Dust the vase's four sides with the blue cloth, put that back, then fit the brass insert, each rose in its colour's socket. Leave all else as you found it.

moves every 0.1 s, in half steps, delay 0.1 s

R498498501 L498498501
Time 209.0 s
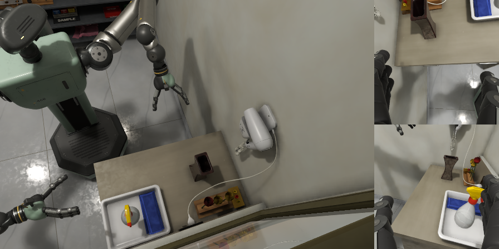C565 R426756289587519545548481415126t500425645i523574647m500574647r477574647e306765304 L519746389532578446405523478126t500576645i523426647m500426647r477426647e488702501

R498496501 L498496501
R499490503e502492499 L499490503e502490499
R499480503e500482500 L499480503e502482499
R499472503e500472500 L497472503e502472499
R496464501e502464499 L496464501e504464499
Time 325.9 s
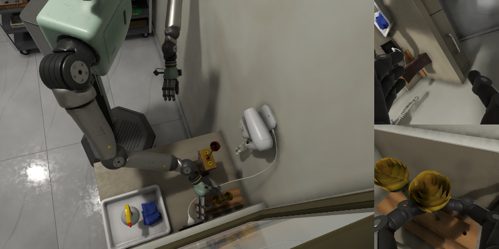C565 R582799288567541438432498426017t500482629i523603629m500516630r477602629e466732322 L526781422516570430539560569094t500557645i523445647m500445647r477445646e520694540

Rt500504500m500495500
Rt500503500m500495500
Rt500503500m500495500
Rt500504500m500495500
Rt500504500m500495500
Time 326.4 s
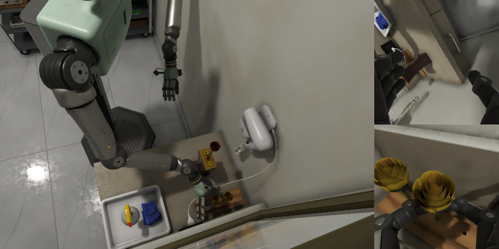C565 R582799288566541438432498426004t500487629i523603629m500509630r477602629e466732322 L526781422516570430539560569094t500557645i523445647m500445647r477445646e520694540

Rt500501499m500498499
Rt500503497i500497503m500494496r500497503
Rt500506496i500494505m500491494r500494505
Ri500494505m500491495
R496486501i500494505r500494505
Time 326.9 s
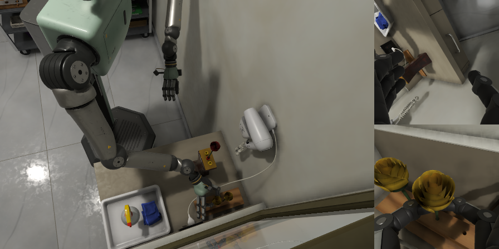C565 R582799288566542438432498426000t500489629i523601631m500507630r477600631e466732322 L526781422516570430539560569094t500557645i523445647m500445647r477445646e520694540

R492464503i500494505r500494505
R489446503i500494505r500493505e478486465
R486438503i500494504r500493505e477482461
R475436515499492499500e461478454
R455436535497480500500i500497502r500495503
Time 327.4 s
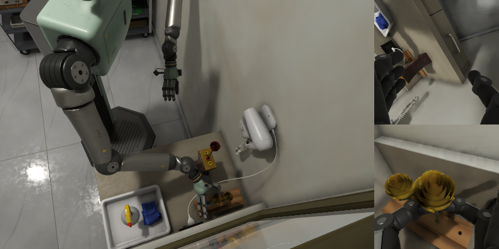C565 R580789288566542438432498426000t500489629i523591638m500507630r477591639e461729315 L526781422516570430539560569094t500557645i523445647m500445647r477445646e520694540

R439434549496470501500i500495503r500497502
R432432556494464500500
R433432561494462500500r500498501e427440435
R437432562494464500500e438432440
R447434566494468500500i500498501r500499500
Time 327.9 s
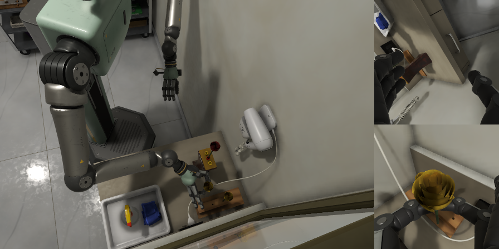C565 R564772301580540456454495411000t500489629i523585642m500507630r477586642e441717298 L525781422516570430539560569094t500557645i523445647m500445647r477445646e520694540

R457438573493474502500i500498501r500498501
R472440581493482502500
R487444588493496502500i500498501r500496502
R499446593492504500500
R509450595492506500500e559586571
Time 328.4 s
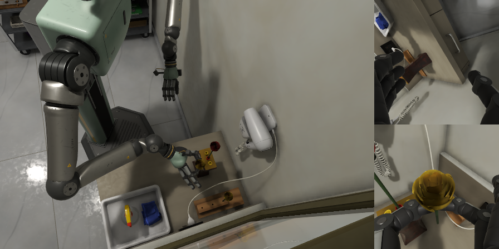C565 R554755322587539470472488405000t500490629i523583643m500507630r477583643e435711293 L526781422516570430539560570094t500557645i523445647m500445647r477445646e520694540

R517460586493506502500i500498501r500498501e571582582
R527474573e565572585
R536486560497502500500e548566588
R543490550e531560591
R537502536e521542573
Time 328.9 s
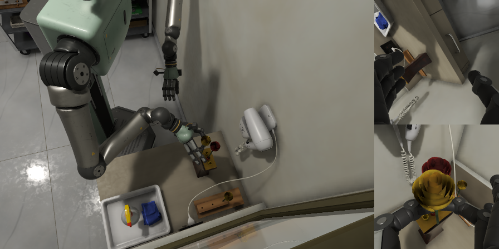C565 R560746343585539465469484406000t500490629i523581644m500507630r477580644e449732314 L526781422516570430539560569094t500557645i523445647m500445647r477445646e520694540

R523514519e512518537
R511518508
hold
hold
hold
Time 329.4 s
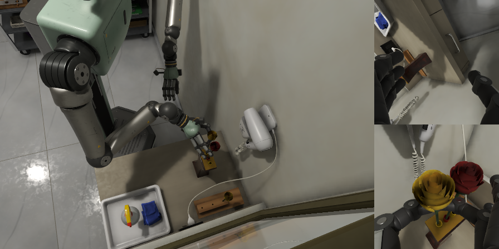C565 R567749349585538464468483407000t500490629i523581644m500507630r477580645e452738324 L526781422516570430539560569094t500557645i523445647m500445647r477445646e520694540

hold
R497506500496500499500
R497516497493500499500
R499522496
R498524493499500499500
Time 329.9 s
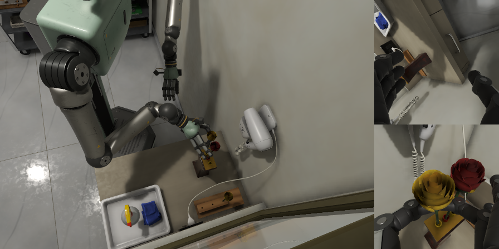C565 R567750349585537463468481407000t500490629i523581644m500507630r477580645e451738324 L526781422516570430539560569094t500557645i523445647m500445647r477445646e520694540

R498526493
R500528494
R500528494
R498526493
R499516496
